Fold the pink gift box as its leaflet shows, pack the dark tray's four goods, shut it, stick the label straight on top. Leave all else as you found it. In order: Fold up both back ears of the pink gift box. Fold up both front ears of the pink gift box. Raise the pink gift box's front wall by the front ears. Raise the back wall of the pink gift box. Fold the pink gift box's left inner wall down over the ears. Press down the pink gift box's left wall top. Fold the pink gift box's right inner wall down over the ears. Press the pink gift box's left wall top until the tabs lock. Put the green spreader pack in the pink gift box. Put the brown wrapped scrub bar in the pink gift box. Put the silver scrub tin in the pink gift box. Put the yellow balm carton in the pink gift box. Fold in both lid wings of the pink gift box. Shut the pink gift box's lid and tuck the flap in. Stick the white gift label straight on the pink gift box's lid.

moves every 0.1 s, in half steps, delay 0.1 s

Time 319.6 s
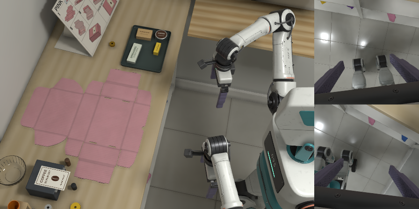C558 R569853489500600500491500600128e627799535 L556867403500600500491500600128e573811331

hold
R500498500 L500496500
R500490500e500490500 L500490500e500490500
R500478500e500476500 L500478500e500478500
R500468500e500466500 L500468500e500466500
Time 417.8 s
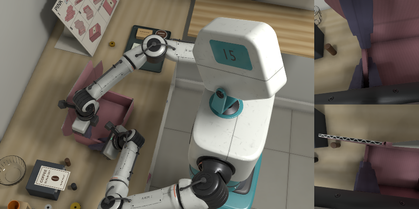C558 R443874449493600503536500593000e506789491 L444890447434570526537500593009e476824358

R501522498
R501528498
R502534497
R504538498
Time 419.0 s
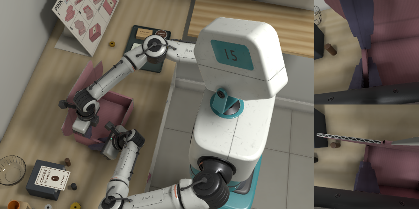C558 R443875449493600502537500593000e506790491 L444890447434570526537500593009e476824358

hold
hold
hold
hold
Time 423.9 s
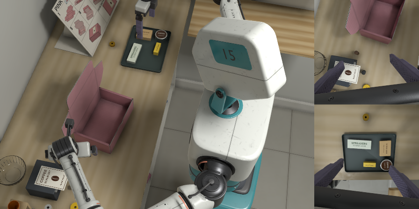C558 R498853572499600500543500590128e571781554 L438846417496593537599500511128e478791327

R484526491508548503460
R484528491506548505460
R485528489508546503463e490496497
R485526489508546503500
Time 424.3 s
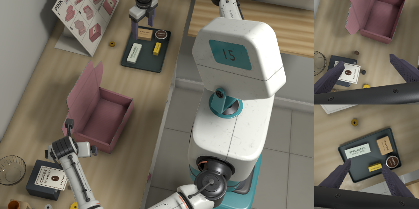C558 R494859570498600507572496569088e569781554 L438846417496593537599500511128e478791327

R483524490508548506500
R484526491508548506500
R484528491508548503500
R485528489508548503500
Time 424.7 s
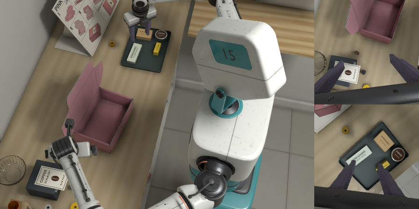C558 R491865568499599514592495538061e565782553 L438846417496593537599500511128e478791327

R484526491506548505500
R485526489506548505500
R484526491508548503500e464502489
R484526491509548504500e462502487
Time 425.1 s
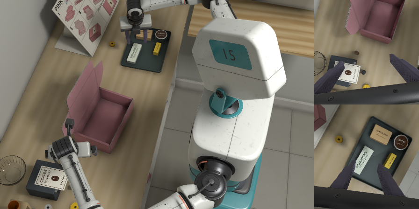C558 R488870566502598519600497506061e560783552 L438846417496593537599500511128e478791327

R484526491508548506500e467506488
R487524491506544505500e465506487 L500500500
R492514494503526502500
R497504498502508501500
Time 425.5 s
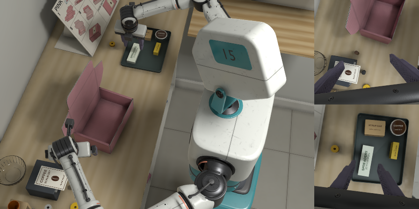C558 R484875564506597523596500473061e552784549 L438846417496593537599500511128e478791327

hold
hold
hold
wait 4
R503528510500500500496
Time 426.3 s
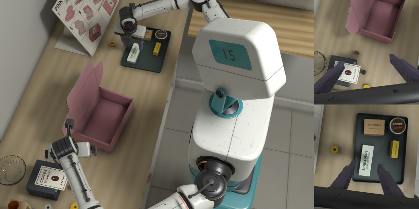C558 R484875564506597524596501472061e551784549 L438846416496593537599500511128e478791327

R506554516
R503562512 L500500500
R501554506500500500496
R499542502
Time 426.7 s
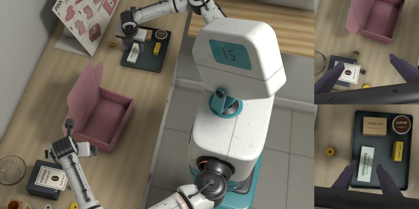C558 R485885567507597523596500472057e550789548 L438846417496593537599500511128e478791327

R500530500500500500496
R500518500
hold
hold
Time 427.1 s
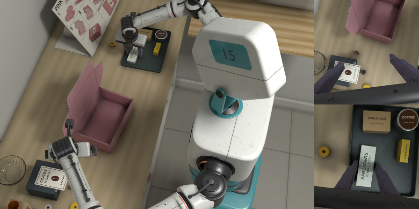C558 R485892567507597523596500471049e548793548 L438846416496593537599500511128e478791327

R500500500500500500496
hold
R500500500500500500496
hold
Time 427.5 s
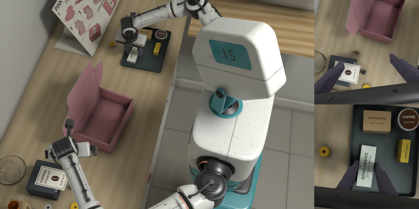C558 R485892567507597523596500471041e548793548 L438846416496593537599500511128e478791327

R500500500500500500496
hold
R500500500500500500496
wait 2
R500464497
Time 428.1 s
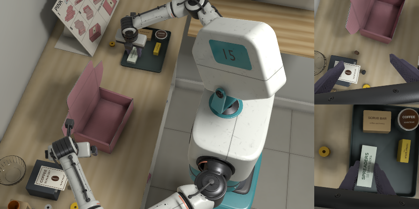C558 R485892567507597523596500471039e548793548 L438846416496593537599500511128e478791327

R497432490500498500500e515460506
R488430462500486500500
R479446430500472500500
R471460407500462500500
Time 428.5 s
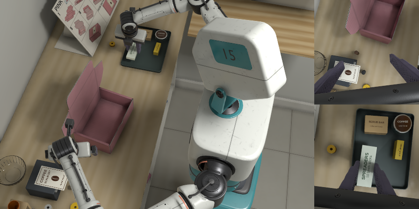C558 R484881563505597524597501476039e550786549 L438846416496593537599500511128e478791327

R466470397500460500500
R467474392500458500500e467480481
R465476391498458499500e462478478
R465478391498458499500e462482475
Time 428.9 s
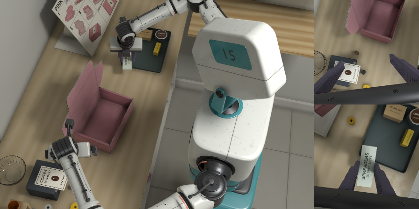C558 R477873541497597525600501507039e546782546 L438846416496593537599500511128e478791327

R465480391500456500500e457488471
R465486391500456500500e455494467
R464494390498456499500e451494462
R465500388497456500500e450496457
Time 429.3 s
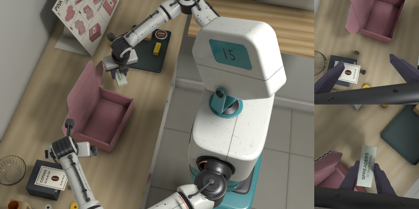C558 R469869517490597523592500539039e536779539 L438846416496593537599500511128e478791327

R465502388499456502500
R465502388500456500500
R464502390500456500500
R464502390499456502500e451504438
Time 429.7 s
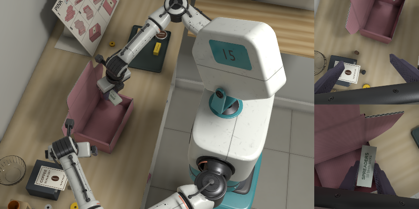C558 R462869492484597518574500568039e525779528 L438846416496593537599500511128e478791327

R463500387499456502500e457502437
R465500388500456500500e459510434
R469502396500460500500e464514434
R480502436499476502500e481506462
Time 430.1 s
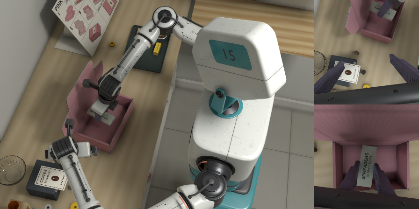C558 R454869467479597512546500589039e514781514 L438846416496593537599500511128e478791327

R492500480499492502500
hold
hold
hold
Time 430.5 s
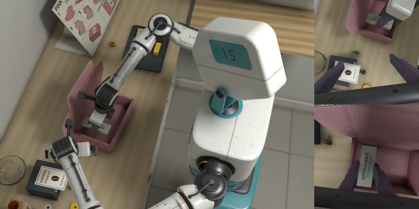C558 R451870458477597509536500593039e512782509 L438846417496593537599500511128e478791327

hold
R502526501
R500552500
R500564500
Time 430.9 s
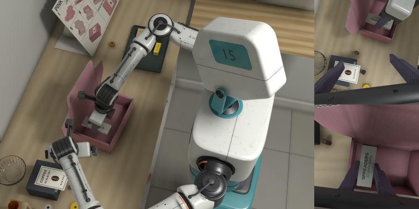C558 R451872458477597509537500593039e511783508 L438846416496593537599500511128e478791327

R499560502
R500558500
R500552500e497526490
R500540500e499516494
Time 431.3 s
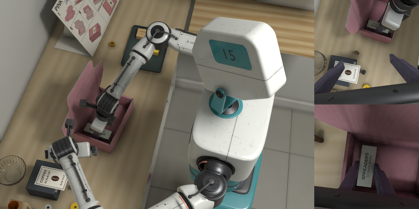C558 R451887458477597509537500593039e510793506 L438846416496593537599500511128e478791327

R500526500500500500510
R500512500
hold
hold
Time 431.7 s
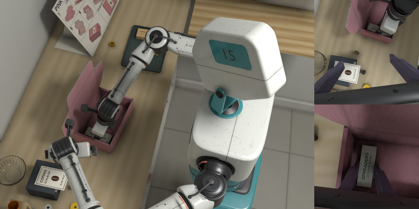C558 R451892458477597509537500593039e510794505 L438846416496593537599500511128e478791327

hold
hold
R500496500
R500470500
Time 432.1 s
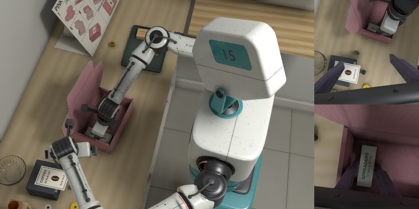C558 R451892458477597509537500593049e510794505 L438846416496593537599500511128e478791327

R500440500
R500416500
R503408507500500500523e512444521
R512426538500498500500e522450541
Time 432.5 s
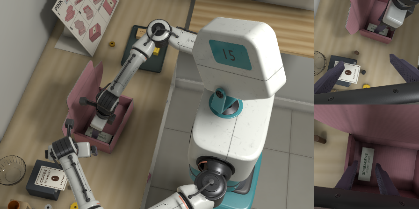C558 R451877459477597509537500593049e511788508 L438846416496593537599500511128e478791327

R522452575498496499500e538464567
R531478601498496499500
R535494612501496498500
R536500615501496498500
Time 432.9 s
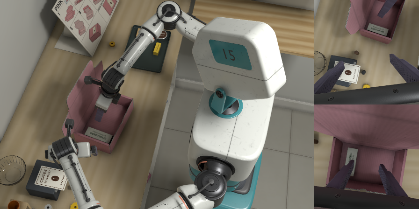C558 R457868476477597507534501594072e519780522 L438846416496593537599500511128e478791327

R533500615500496500500e571496573
R533500615500496500500e574496565
R534498613501496498500e576500559
R537500613501494498500e579502552
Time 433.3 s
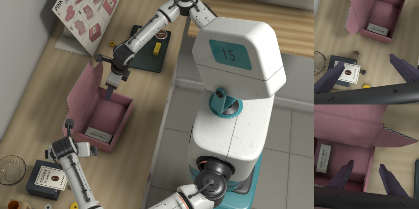C558 R464868502476597506531501595072e535779539 L438846416496593537599500511128e478791326

R536502615
R536504615501496498500
R535506612501496498500
R538510611500496500500e566514525
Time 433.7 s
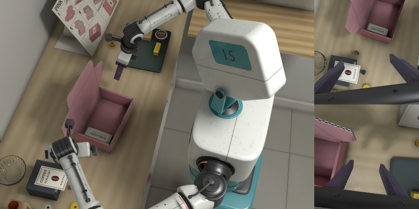C558 R472868527477597506527501596072e553781549 L438846416496593537599500511128e478792327

R537512613502496501500e562512520
R539512614503496500500e554510514
R538512611501494498500
R538510611
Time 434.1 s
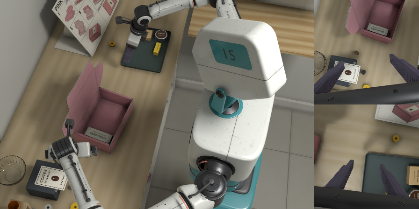C558 R480871552476597505524501597072e567784554 L438846416496593537599500511128e478791327

R538512611500496500500
R537512613502494501500
R537512613
R538510611503496500500e497506500
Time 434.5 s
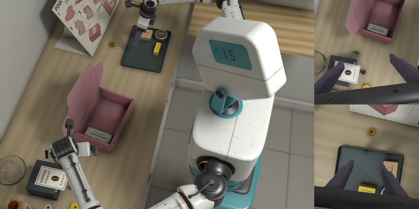C558 R490874581476597504520501598072e575789555 L438846416496593537599500511128e478791327

R536510605501494498500e487506498
R520504564e488508499
R508502520e498504499
R499500502e501498498
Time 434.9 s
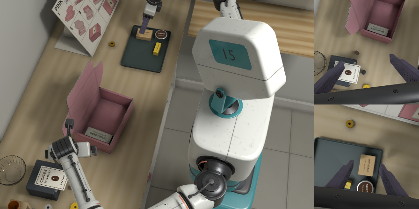C558 R495875595476597503517502598072e573790555 L438846416496593537599500511128e478791327

Re502496501
hold
R497504500500500500496
R492528501
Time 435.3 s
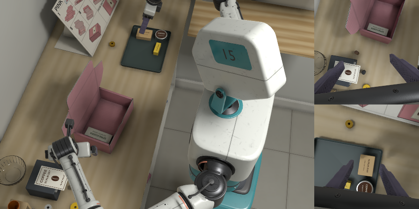C558 R495875595476597504517501598072e573790555 L438846416496593537599500511128e478791327

R484552501
R486560502502500501496
R494554501
R500542500500500500496
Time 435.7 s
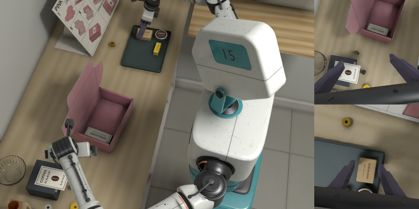C558 R492887595476597504517500599066e567795554 L438846416496593537599500511128e478791327

R500530500
R499516502
R500506500
hold
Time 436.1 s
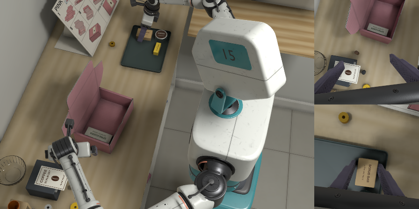C558 R492892595476597504517501599062e565797554 L438846416496593537599500511128e478791327

R500500500500500500496
hold
R500500500500500500496
hold
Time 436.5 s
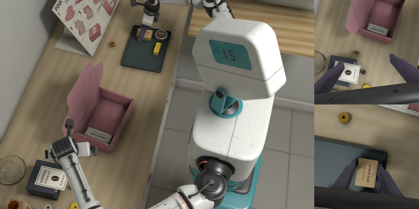C558 R492892595476597504517501599054e565797554 L438846416496593537599500511128e478791327

R500500500500500500496
hold
R500500500500500500496
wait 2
R500464497
